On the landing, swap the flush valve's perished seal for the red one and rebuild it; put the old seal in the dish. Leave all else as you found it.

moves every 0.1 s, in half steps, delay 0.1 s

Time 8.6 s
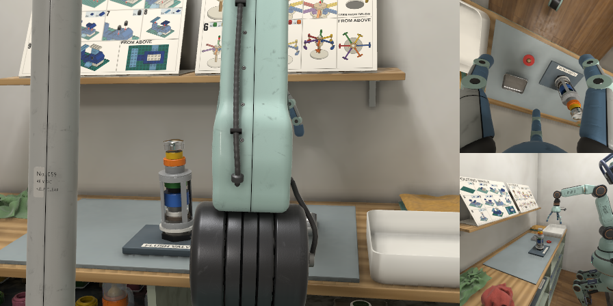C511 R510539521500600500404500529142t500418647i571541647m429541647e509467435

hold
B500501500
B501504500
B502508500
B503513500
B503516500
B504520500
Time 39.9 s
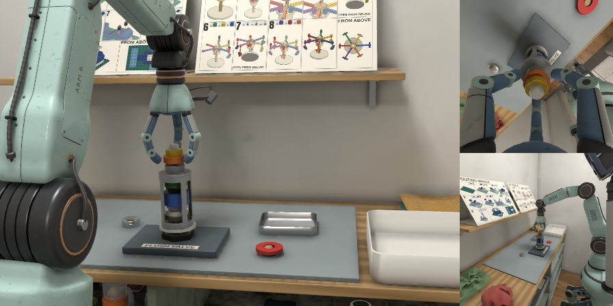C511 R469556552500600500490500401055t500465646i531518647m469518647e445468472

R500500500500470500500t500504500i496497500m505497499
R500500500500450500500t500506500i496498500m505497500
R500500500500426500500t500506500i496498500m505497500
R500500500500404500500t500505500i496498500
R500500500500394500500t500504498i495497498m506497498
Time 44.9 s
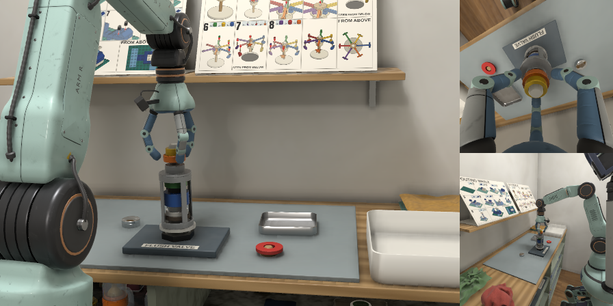C511 R469556552500600500468500595056t500464647i531518647m469518647e445468472

R500500500500604500500
R500500500499606501500
R500500500499604501500
R500500500499602499500
R500500500499604499500
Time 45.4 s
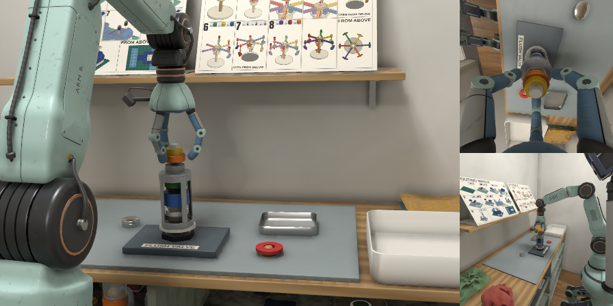C511 R469556552499600500562500578056t500464647i531518647m469518647e445468472

R500500500500598500500
R501500499500562500500
hold
R500500500
hold
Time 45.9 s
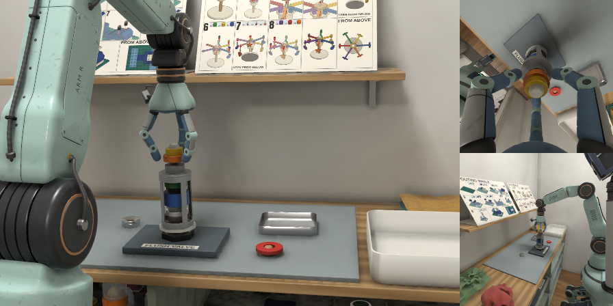C511 R469556552500600500597500523056t500464647i531518647m469518647e445468472

Rt500505500i496498500m505497500
R500500500500494500500
R500500500500486500500t500505500i496498500
R500500500500470500500t500505500i496498500m505497500
R500500500500450500500t500505500i496498500m505497500
R500500500501422501500t500505500i496498500m505497500
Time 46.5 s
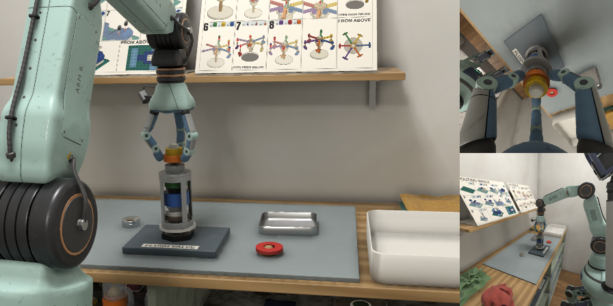C511 R469556552500600499592500540043t500471647i526515646m474514647e445468472

R500500500501402501500t500501500i499500500m502500500
R500500500500392500500t500508497i490494496m512494495
R500500500500392500500t500517493i480488490m522488489
R500500503500390500500t500523489i473484485m529484483
R499500501501390501500t500522490m528485484
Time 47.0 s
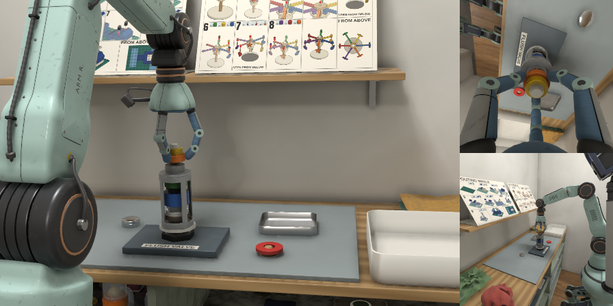C511 R469556551500600500521501598039t500473646i524514646m476513647e445468472

R500500500501392501500i475485486
R500498500500390500500
R499498501500390500500
R499498501501390501500
R499498501501390501500
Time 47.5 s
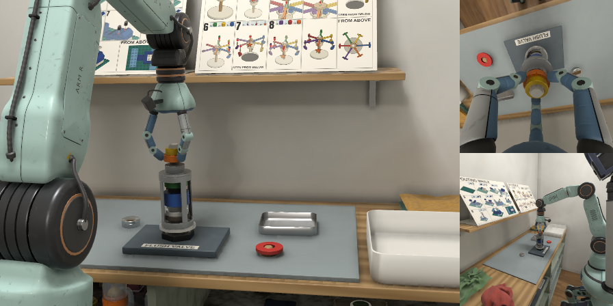C511 R469555552500600499434500575038t500473646i524514646m476513646e445468472

R499498501500390500500
R499498501500390500500
R499498501501390501500
R500498500501388501500
R499496499500392500500
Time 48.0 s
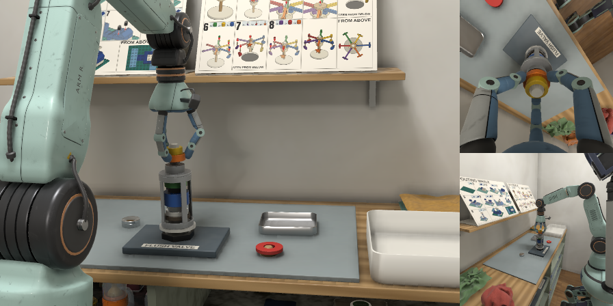C511 R469555552500600500402500480038t500473646i524514646m476513646e445468472

R500496500500390500500
R500496500501398501500
R500498500500438500500
hold
Rt500519492i477487489m523486488
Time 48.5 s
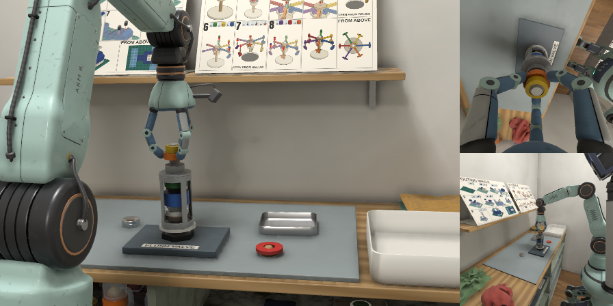C511 R469554552500600500454500411038t500473646i524514646m476513646e445468472

Rt500515494i482490492m519488491
R499498499
R500482500
R500460500
R499434499
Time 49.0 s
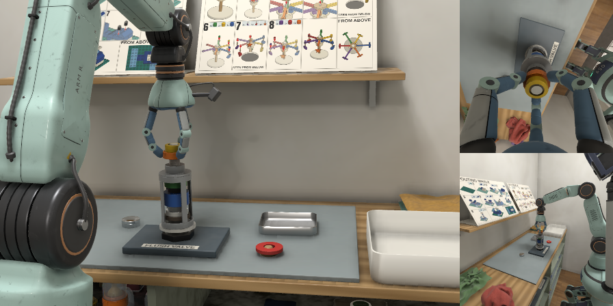C511 R469553552500600500454500411039t500473646i524514646m476513646e445468472

R492418500500504500500
R473438506500516500500
R452470508500528500500t500517493i479488490m522487489
R442496510499532501500t500516494i481489491m520488490
R442510510499534501500t500515494i482490492m519488491
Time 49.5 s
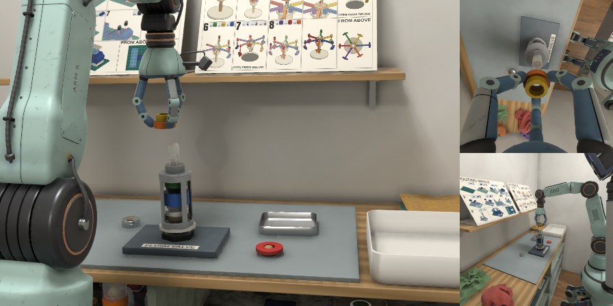C511 R463538553500600500444500417039t500473646i524514646m476513646e443466469

R442520510500536500500
R447526508500536500500t500516494i480489491m520487490
R448530507500536500500t500515494i482490492m519488491
R452534508501534501500
R456538506501534501500
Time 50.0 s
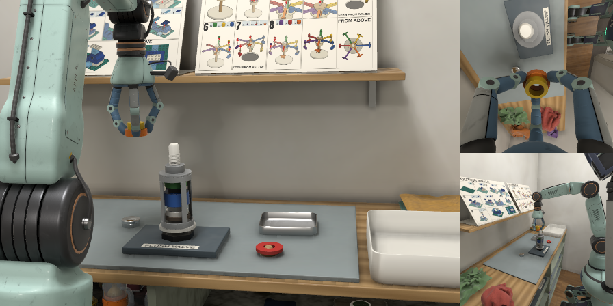C511 R448543555501600500420500440039t500473646i524514646m476513646e441467470

R459542506500536500500
R461546508500536500500
R462548506499534501500
R463548505499534501500
R462550503500536500500
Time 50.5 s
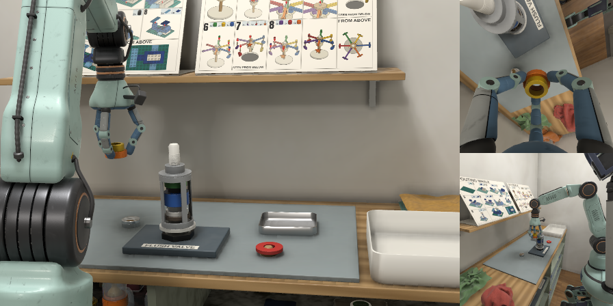C511 R435556557500600499404500473039t500473646i524514646m476513646e439469475

R462548506501536501500i482489492
R462548506501534501500
R462550506500534500500
R462548506500534500500
R462548506500534500500
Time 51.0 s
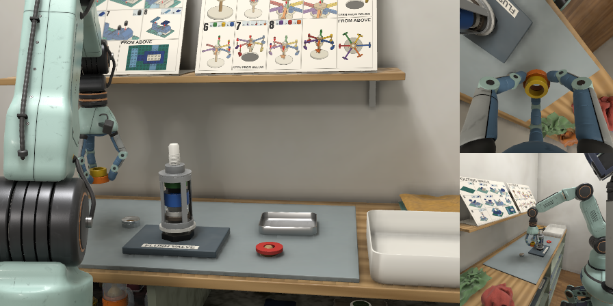C511 R425570558500600499400500506039t500473646i524514646m476513646e436472482

R463548505500536500500
R462550506500536500500
R462548506501534501500t500517493i479488490m522487489
R462550506501536501500t500515494i482489492m519489491
R463550505500536500500t500516493i481488490m521488490
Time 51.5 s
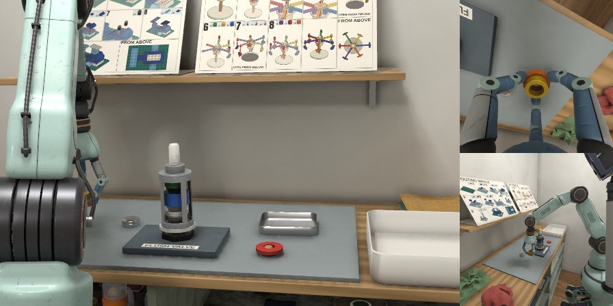C511 R415582560500600500407500536039t500473646i524514646m476513646e433475488

R466554504500532500500t500518492i478487489m523486488
R471560506500528500500t500515494i482489491m519489491
R482554502500518500500
R492540500t500516493i481489490m520488490
R499528499t500515494i482490491m519488491
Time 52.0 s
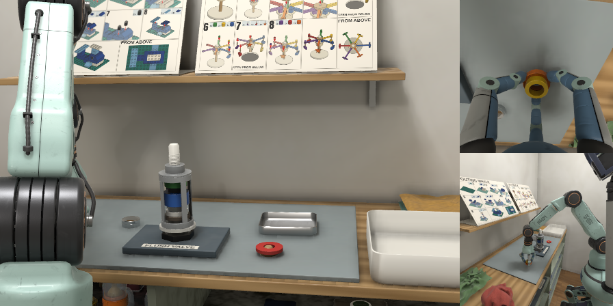C511 R407597561500600499420501560039t500473646i524514646m476513646e428482497

R500522500
R501512501t500517493i479488490m522487489
Rt500519492i477486488m524485487
R500502500t500521490i474485486m526484485
hold
